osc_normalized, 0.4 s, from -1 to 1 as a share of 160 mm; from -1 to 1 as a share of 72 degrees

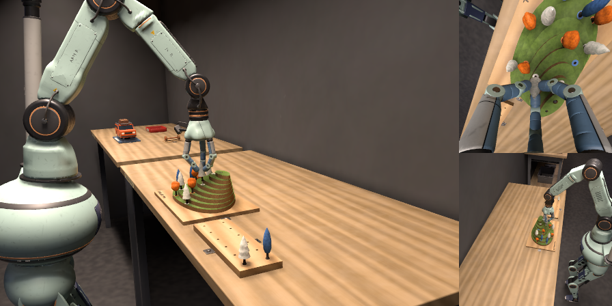R 401 -95 116, 0 0 -100, 100 2 0, 14, tips 0 -16 145, 13 7 145, -12 7 144. Base. Camera 0 -1280 397, 38 91 -19, 92 -39 -4

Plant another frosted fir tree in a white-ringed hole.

[-0.004, 0.002, -0.030, 0.000, 0.000, 0.000, 1.00, 0.000, 0.000, 0.000, 0.000, 0.000, 0.000, 0.000, 0.000, 0.000, 0.000, 0.000, 0.000]
